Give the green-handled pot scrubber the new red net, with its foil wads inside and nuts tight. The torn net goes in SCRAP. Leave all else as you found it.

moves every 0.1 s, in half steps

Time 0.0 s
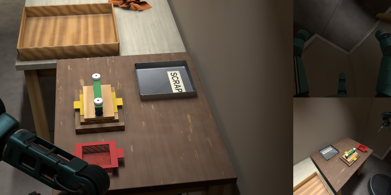C540 R459719374500600500598500522148t500416653i573542653m427542653e420641405

hold
R504502494502492498500t500506500i495497500m505497500
R511506485504480494500t500512500i490494500m510494500
R507514480508472495500t500511500i490494500m510494500e482572497
R497516484510468497500t500509500i491495500m509495500e476596499
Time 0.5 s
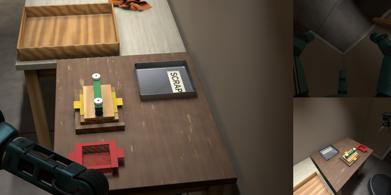C540 R460721371503600504593496536128t500428653i562536653m438536653e418648404

R487522489510468501500t500506500i491495500m509495500
R483520491508462500500t500505500i491495500m509495500
R473520490508452498500t500505500i491495500m509495500
R458518491510442499500t500507500i491495500m509495500
R448508495508438498500t500508500i491495500m509495500
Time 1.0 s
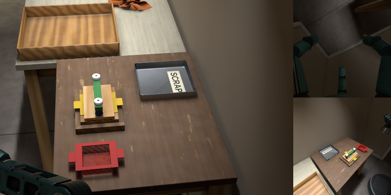C540 R455725369500599512575492566104t500436653i551529653m449529653e410670405

R442500500502440498500t500508500i490494500m510494500
R435494508498444498500t500508500i490494500m510494500
R431488514496446498500t500508500i490494500m510494500
R431486516494450496500t500508500i489494500m511494500
R433486516490456493500t500509500i489494500m511494500
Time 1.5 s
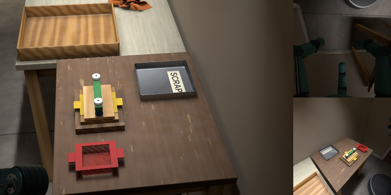C540 R436724372496600509531492595070t500450653i534520653m466520653e394693412

R439486514488462493500t500512500i489494500m511494500
R449488515488468495500t500512500i495497500m505497500
R461490512490474495500t500513500i496498500m504498500
R475494508492482496500t500504499i495497498m505497498
R488498503t500516494i478487490m522487490
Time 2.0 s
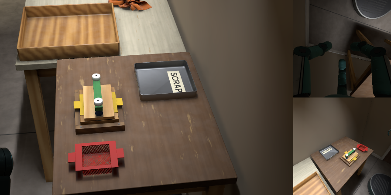C540 R425721374500600500507500600043t500466652i524514652m476514652e382704418

R498500502500498500500t500504500i499500500m501500500
Rt500510497i491495496m509495496
Rt500497502i511506504m489506504
Rt500498502
hold
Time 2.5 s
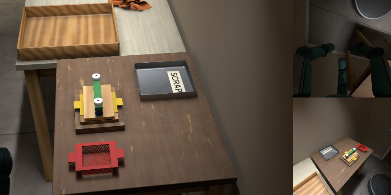C540 R425721374500600500507500600038t500472652i523513652m477513652e382704419

B500500505
B500500517
B500500532
B500500547
R502500504500498500500 B500500558
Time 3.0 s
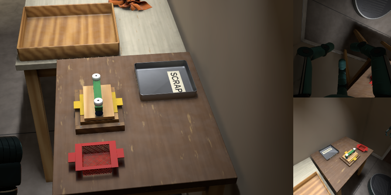C540 R431721385500600500497500600041t500471653i525514652m475514652e383704423

B500500567
B500500574
B500500577
B500500578
B500500576
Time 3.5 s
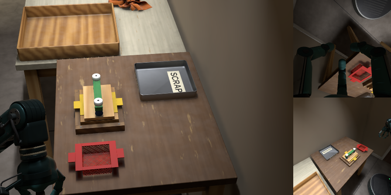C540 R441721412500600500473500596041t500471653i525514652m475514652e385704439

B500500571
B500500563
B500500553
B500500541
B500500527
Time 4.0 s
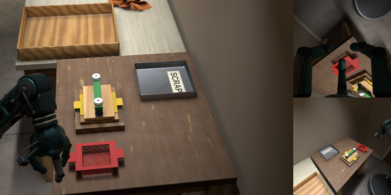C540 R443721438500600500453500588041t500471653i525514652m475514652e383704452

R500500497 B501500513
R501500496 B507500509
B519500518
R503500502 B533501535
B546502551
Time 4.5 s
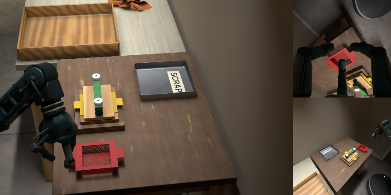C540 R449721454500600501445499584041t500471653i525514652m475514652e387704461

R507504514 B556503561
R503502511 B563504566
B564504567
B561504564
B553503556
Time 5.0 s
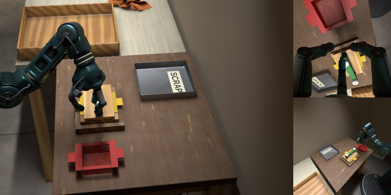C540 R461721509500600500427500569041t500471653i525514652m475514652e399704500

B544502546
B531501531
B515501516
R498498489
hold
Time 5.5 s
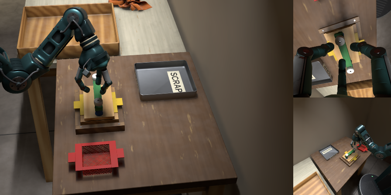C540 R462721528500600500422500563041t500471653i525514652m475514652e401704517

hold
hold
hold
hold
hold
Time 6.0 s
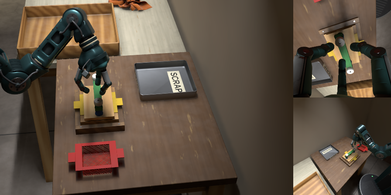C540 R462721527500600500422500563041t500471653i525514652m475514652e401704517

hold
hold
hold
E496501
E476503
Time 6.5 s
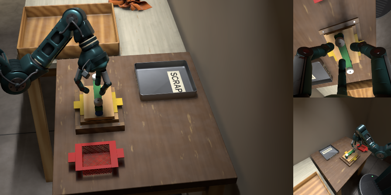C540 R462721527500600500422500563041t500471653i525514652m475514652e401704517

E445508
E412513
E391517
E388517
E405514
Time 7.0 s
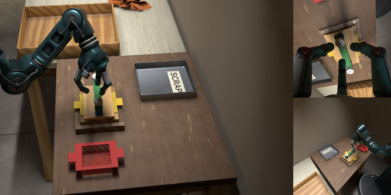C540 R462721527500600500422500563041t500471653i525514652m475514652e401704517

E438509
hold
hold
hold
hold
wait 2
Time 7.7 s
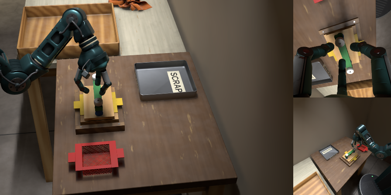C540 R462721527500600500422500563041t500471653i525514652m475514652e401704517

hold
R500490500e500490500
R500472500e500474500
R500456500e502458501
R500452500e502454501
R500454500e500456500
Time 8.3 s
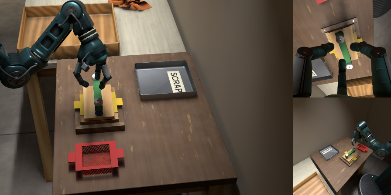C540 R462713527500600500422500563041t500471653i525514652m475514652e401697517

R498466499e496462498
R498484499e496478498
hold
hold
R502498501
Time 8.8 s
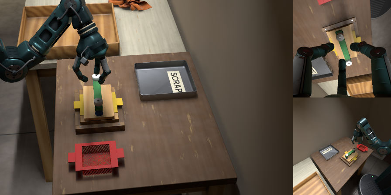C540 R462709527500600500422500563041t500471653i525514652m475514652e401692517

hold
R500500500
R500512500500510500500
R502528501500522500500
R504548502500538500500
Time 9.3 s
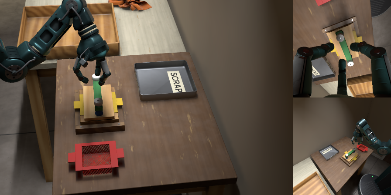C540 R462712527500600500427500568041t500471653i525514652m475514652e400692517

R506562502498548499500
R507566503498552499500
R507564503500552500500
R506552500500542500500
R503536499501530498500
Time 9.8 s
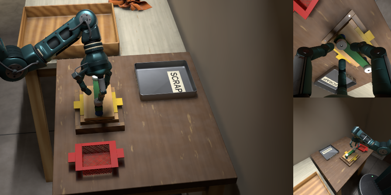C540 R464727527500600500461500592041t500471653i525514652m475514652e401692518

R502518501501516498500
R500506500
R500500500
R498500499500500500500
hold
R500508500500506500500
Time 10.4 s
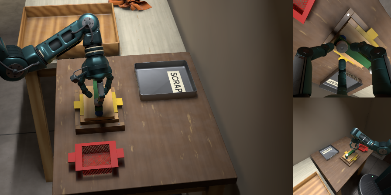C540 R464730527500600500468500595041t500471653i525514652m475514652e401692518

R500518500499514502500
R500524500499518502500
R500524500500516500500
R500516500500510500500
hold
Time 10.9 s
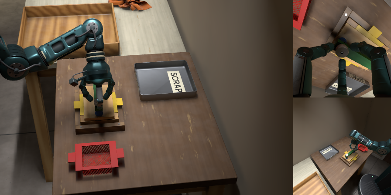C540 R464735527500600500480500598041t500471653i525514652m475514652e402691518

hold
Rt500503499i499499500m501499500
Rt500506499i496498500m504498500
Rt500506500
Ri496498500m504498500
R500500500500498500500t500504500i496498500m504498500
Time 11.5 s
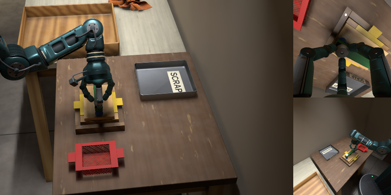C540 R464735527500600500480500598032t500477653i522512652m478512652e402691518

R500500500500496500500t500499500i496498500m504498500
R499500502500490500500i496498500m504498500
R499500502500484500500t500499500i501500500m504498500
R500500500500474500500m504498500
R500500500501468498500t500502499i498499499m501500499
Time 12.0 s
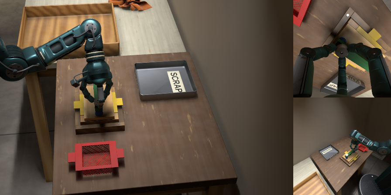C540 R464735527500600500469500595028t500476653i520512653m483510653e400692518

R500500500500462500500t500509496i488493495m509495495
R500500500500456500500t500516493i479488489m518490489
R500500500500446500500
R500498500503434499500t500516492i479488488m520489488
R498498499502420501500t500514494i482490490m517490490
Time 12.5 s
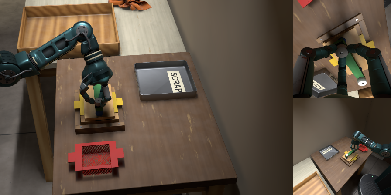C540 R464735528499600500436500577023t500478652i518510652m485509651e395696514

R498498499500410500500
R500498500501404498500
R501498498501406498500
R501498498501424498500
R503498499501446498500
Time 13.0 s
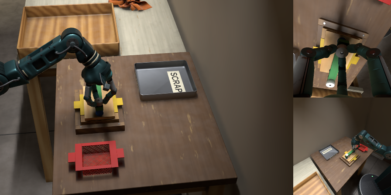C540 R464735527500600500400500503023t500478652i518510652m485509651e388700508

R502498501500472500500t500516493i479488488m519489489
R502500501500490500500t500518492i476487486m521487487
Rt500520490i474486484m524486484
hold
Rt500515493i480489489m518489489
Rt500505498i493496497m506496497
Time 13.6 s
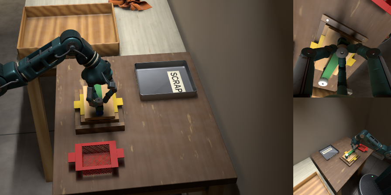C540 R464735527500600500400500491023t500479652i518510652m485509651e387700507

Rt500499500i501500500m499500500
Rt500499500m499501500
Rt500498500i501501500m499501500
Rt500498500i501500500m499501500
hold
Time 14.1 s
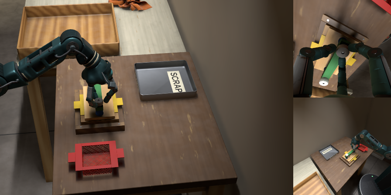C540 R464735528500600500400500491030t500476652i521512653m482511652e387700507

Ri500500499
R498500499
R498498499t500501500
R498494499
R500484500
R500478500t500499500m498501500
R500484500i501501500m497502500
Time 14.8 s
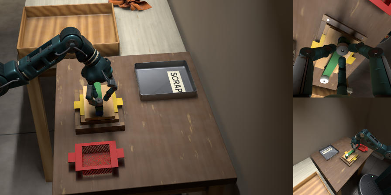C540 R464732527500600500400500491030t500476652i521512652m481511652e388700508

Ri501501501
R500498500t500499501m498501501
Rm498501501
Rt500502500i498499500m501499500
R500498500t500508500i493496500m507496500
R500494500500508500500t500513500i489494500m511494500
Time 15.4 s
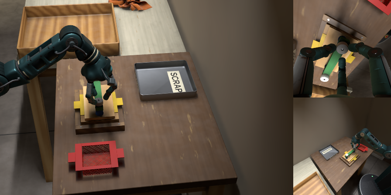C540 R464731527500600500400500491029t500478653i520512653m480512652e389699508

R499494502500548500500t500511500i490494500m510494500
R499498502499594502500t500506497i492495496m508496496
R499500502500620500500t500502500i498499500m502499500
R502500501500626500500t500504499i496497498m504498498
R502500501500626500500t500511495i488493493m513493493
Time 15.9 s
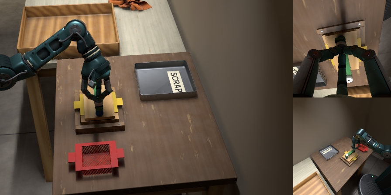C540 R464731528500600501422499563006t500489652i510506652m490506652e394696513

R502500501498618499500t500500501i500500501m500500501
R502500501497576501500t500503499i496498498m504498498
R500498500497530501500t500500501i500500501m500500501
R500498500500506500500t500498501i502501502m498501502
Rt500497501
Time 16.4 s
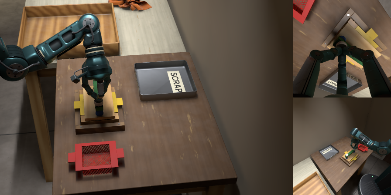C540 R464730528500600500468500595002t500491652i508505652m492505652e401692518

hold
R500502500t500497500i502501500m497501500
R500514500t500497500i502501500
R500522500500490500500t500498500i502501500
R500518500500450500500
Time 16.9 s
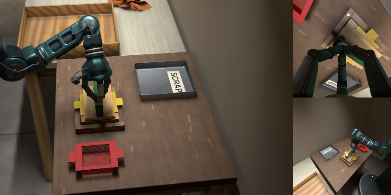C540 R464732528500600500466500594008t500487652i511506652m489506652e400692518

R498516499501404503500
R500516500501380503500i502501501m498501501
R500516500500374500500t500498501
R499516502500372500500m498501501
R499514502500380500500i503502501
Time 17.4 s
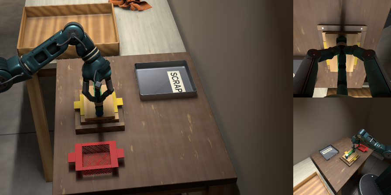C540 R464732527500600500403500525008t500488652i511506652m489506652e390699510

R501502503500422500500t500497502m497502502
R501492503500476500500i503502502
R501492503502542501500
R501494503502592501500i499500500m499500500
R500498500500620500500t500501499m501499499
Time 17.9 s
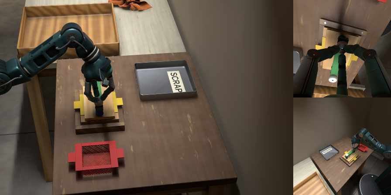C540 R464731528499600501403499523014t500485653i514508653m487508653e390699510

R500498500498626499500
R502498501498626499500
R504500502498616499500
R502512501498576499500
R500522500500522500500
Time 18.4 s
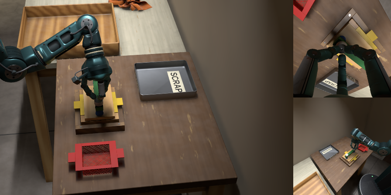C540 R464731528500600500465500594012t500486652i512507653m488507653e400692517

R498518499501456503500
R498516499501404503500
R498516499499378502500
R499516502500372500500
R499516502500372500500t500500501i500500501
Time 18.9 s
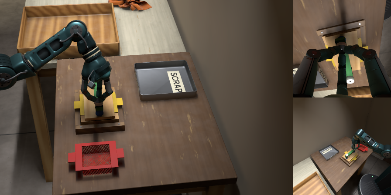C540 R464731527500600500411500546011t500486652i512507652m488507652e392697512

R500514500500380500500t500502499i496498498m504498498
R502504501500420500500t500507497i490494495m510494495
R501494503502474501500t500510495i486492492m514492492
R501490503502540501500t500497502i503502502m496502502
R499490502501592498500
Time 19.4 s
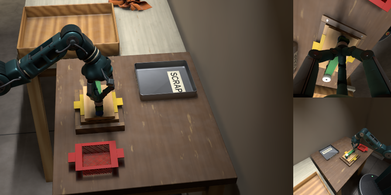C540 R464731527499600500400499504000t500491650i507504650m493504650e389699509

R497496501498618499500m495503503
R500498500498624499500
R504500502498626499500
R506502502498620499500
R504512502498578499500
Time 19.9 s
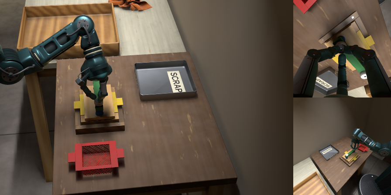C540 R464731528500600500455500589011t500486653i511507652m488507653e399693517

R501520498500522500500
R496516498502454501500
R496516500502404501500
R497516501499378502500i501501501
R499516502499372502500i502501501
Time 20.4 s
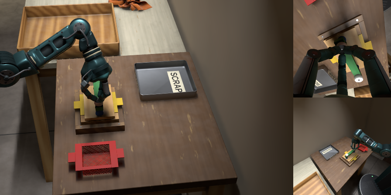C540 R464731527500600500424500565010t500487652i511506652m487507653e394696514

R499516502501370503500m501499499
R499512502502378501500
R499502502503420499500m502499499
R499492502501474498500t500498502i502501502m502499499
R501492503500542500500
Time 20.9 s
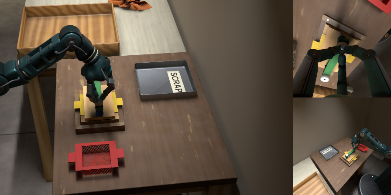C540 R464731527500600500400500493011t500486653i512507653m488507653e389700508

R501494503500592500500t500499500i501500500
R499496502500620500500t500501499i499500499m499500500
R500498500500624500500
R502500501500626500500
R504502500498618499500
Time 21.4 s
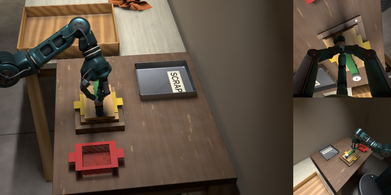C540 R464730527499600501429499571011t500486653i512507653m488507652e397695515

R504510502498576499500
R500520500498522499500
R497518501500456500500
R497516501501404503500
R498516499501376503500
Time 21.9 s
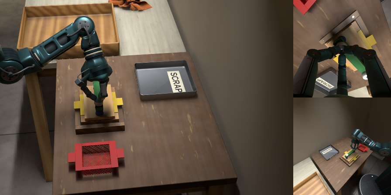C540 R464731527500600500440500580011t500487652i512507652m488507652e397694516

R500516500501370503500m500500501
R499516502500372500500t500499501
R499514502500380500500
R500502500501420498500
R500492500502474501500t500498501i500500501
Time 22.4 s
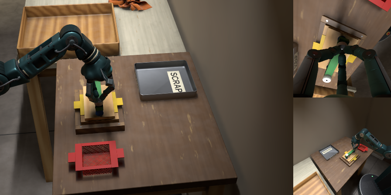C540 R464731527500600500400500494010t500487652i512507652m489507652e389699508

R502492501500540500500t500498501
R501494503500592500500t500499500
R499498502500620500500t500501500
R499498502499626497500t500501500
R502498501498626499500
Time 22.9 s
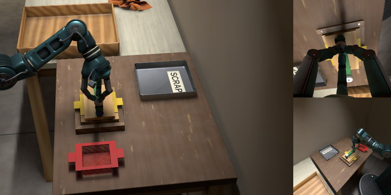C540 R464730528499600500422499563011t500486653i512507653m488507653e394696514

R504502502498616499500
R504510500498576499500
R501520498500524500500
R498518499502456501500
R498516499502404501500
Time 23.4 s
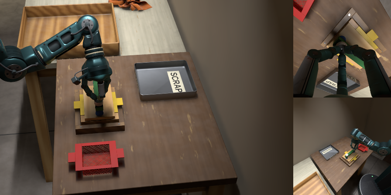C540 R464731528500600501457500590011t500487653i512507653m488507653e399693517

R498516499499376502500
R500516500499370502500t500499500
R500516500500372500500i501500500
R500516500501380498500
R502516501501420498500m499500500
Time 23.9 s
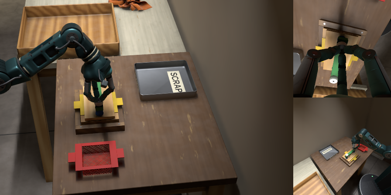C540 R464731527500600500400500506010t500487652i512507652m489507652e389699509

hold
R504514502500492500500
Rt500498501
hold
R502512501
R502502501
